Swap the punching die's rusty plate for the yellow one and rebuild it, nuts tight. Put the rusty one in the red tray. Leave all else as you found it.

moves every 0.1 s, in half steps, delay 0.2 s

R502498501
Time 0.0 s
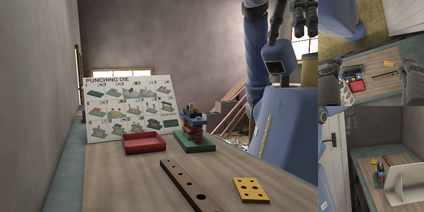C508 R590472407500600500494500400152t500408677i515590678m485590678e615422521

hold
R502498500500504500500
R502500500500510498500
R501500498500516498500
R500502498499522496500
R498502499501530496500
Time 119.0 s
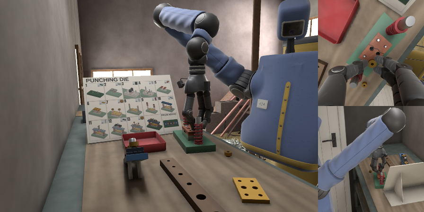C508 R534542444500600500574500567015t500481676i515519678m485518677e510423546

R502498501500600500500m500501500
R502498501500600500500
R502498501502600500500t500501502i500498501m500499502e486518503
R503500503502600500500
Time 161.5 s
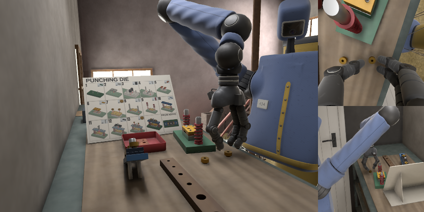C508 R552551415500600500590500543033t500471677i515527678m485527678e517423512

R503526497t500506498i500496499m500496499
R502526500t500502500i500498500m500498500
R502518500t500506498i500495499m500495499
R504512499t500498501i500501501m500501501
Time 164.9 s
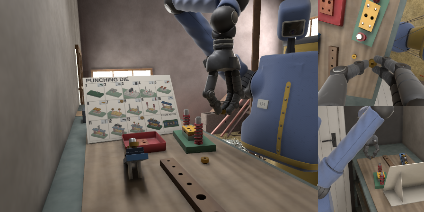C508 R548523422500600500590500543008t500484675i515516678m485513677e525411529

R442498590e484510596
R445498587e488512594
R446502583e490514587
R455514569e486518567
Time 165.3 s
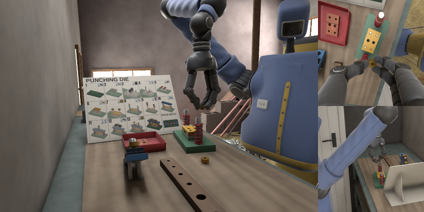C508 R535523441500600499590500543008t500484675i515516678m485513677e521412550

R468538547e479524540
R484556527e473528515
R496560509e472530496
R502550500e475526492
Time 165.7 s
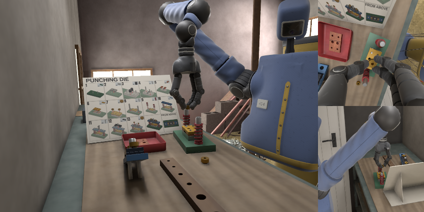C508 R525527456500600499590500543008t500484675i515516678m485513677e518416564

R502536500e482520492
R502518500e489510498
hold
hold
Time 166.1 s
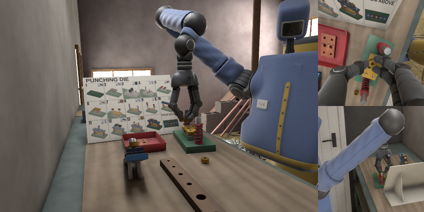C508 R524538458500600500590500543008t500484675i515516678m485513677e513421563

hold
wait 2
R506502499
R508506498
R506508499
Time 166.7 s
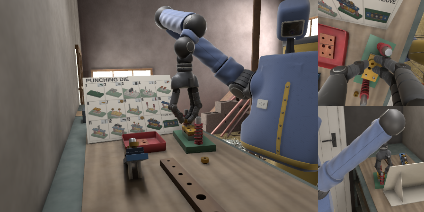C508 R524539458500600500590500543008t500484675i515516678m485513677e513421563

R504508499
hold
hold
hold
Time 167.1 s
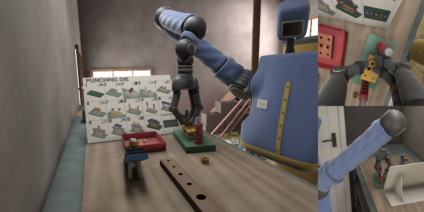C508 R525541457500600500590500543008t500484675i515516678m485513677e512422562

hold
R504498499500516500500
R504498499500534500500
R502498501500552500500e491510506
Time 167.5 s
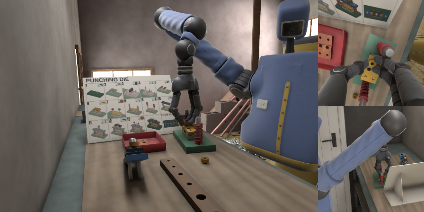C508 R525542457500600500591500542008t500484676i515516677m485513677e512422562

R502498501500562500500
R504498501500568500500
R504498501500572500500e491512506
R504498501500574500500
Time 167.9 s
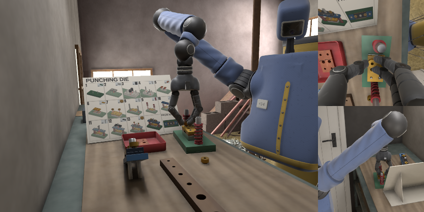C508 R525542458500600500600500505008t500484676i515516677m485513677e510424562

R504498501500576500500
R504498501500576500500e490512502
R506498501500574500500
R506498499500566500500
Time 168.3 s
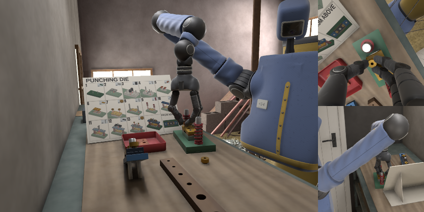C508 R525542458500600500589500453008t500484676i515516677m485513677e508426563

R506498499502556500500t500522490i500483493m500485494e494508501
R506498499502544500500t500508497i500494498m500495498
R506496499500534500500t500499500i500501500m500501500
R504498501500518500500t500498500i500502500m500502500
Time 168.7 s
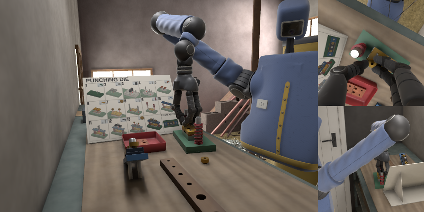C508 R525542458500600500559500420008t500483676i515515677m485513677e507428563

R504498501500500500500t500498499i500504500m500504500
R504498499500464500500t500497500i500505500m500504500
R501498498500430502500t500494500i500507500m500509500e504492501
R500498498500410502500t500494500i500505500m500509500
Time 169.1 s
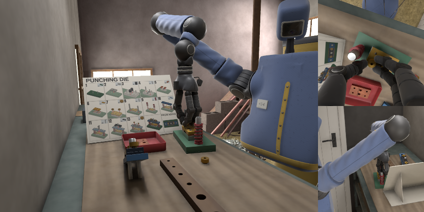C508 R525542458500600500554500416015t500480676i515518678m485516677e507428563

R501496498500402500500t500497500e508488500
R501498496500400500500m500502500
R501498496500400500500m500501501e510490500
R503498495500400500500t500508500i500496500m500492500
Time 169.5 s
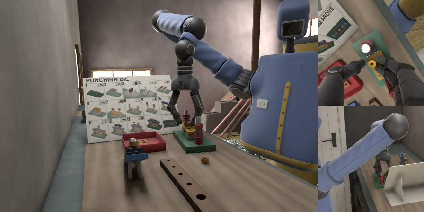C508 R525542458500600500594500466027t500474676i515524678m485525677e509426563

R505498497499400502500t500509500m500490500e508490500
R504498499499426502500t500504500m500495500
R502500500500466500500t500504500i500496500m500496500
R502500500500508500500t500499500i500496500m500498500
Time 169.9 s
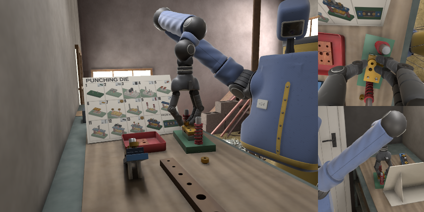C508 R525542458500600500593500536016t500481676i515521678m485518678e511423562

R502498500500542500500i500496500e495508503
R502498501500570500500t500501500i500501500m500499500
R502498501500590500500t500513495i500493497m500491497e489514505
R502498501500598500500t500523490i500485494m500483493
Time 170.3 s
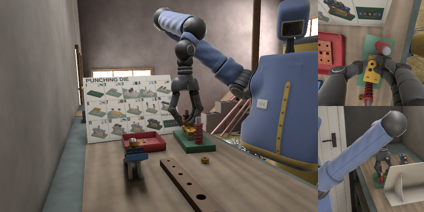C508 R525542458500600500597500524015t500480677i515518678m485517678e511423562

R504498501500600500500t500526487i500481492m500480491e489514505
R504496501500600500500t500523489i500483493m500482492
R506496501502598500500t500522490i500484494m500483493e490512502
R506496501502588500500t500514494i500490496m500489496
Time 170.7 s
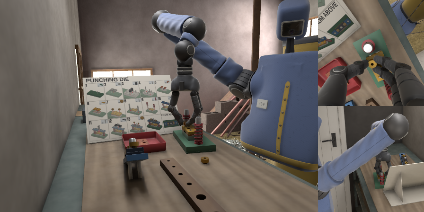C508 R525542458500600500590500455009t500484676i515516677m485515677e509426563

R506496499500562500500t500503499i500498499m500497499
R504496499500536500500t500499500i500501500m500501500
R504494499500516500500t500498500i500503500m500503500
R504494499500494500500t500497500i500504500m500503500e503498503
